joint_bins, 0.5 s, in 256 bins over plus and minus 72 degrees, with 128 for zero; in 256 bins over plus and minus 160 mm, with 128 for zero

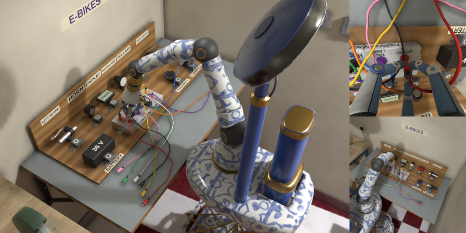R joints 27 30 37 101 -9 47 -49, 545 53 95, 11 19 -98, 49 85 22, 8, tips 0 -16 146, 9 5 145, -8 5 145. Torso joints 506. Base. Camera -315 997 1387, 38 -58 -72, -84 -54 -1

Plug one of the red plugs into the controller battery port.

123 132 125 127 124 128 132 0 128 128 128 128 128 128 128 128 128 128 128 128 128
